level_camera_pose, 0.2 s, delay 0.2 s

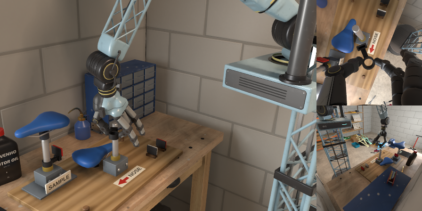R -141 551 1085, 8 96 28, 95 1 -31, 29, tips 0 -29 175, 30 94 176, 0 23 177, -30 94 176. Camera 801, 1 38 93, 100 -3 0
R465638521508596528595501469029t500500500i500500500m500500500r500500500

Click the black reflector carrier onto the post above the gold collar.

R462630539521596519566500425014t500514496m500479493
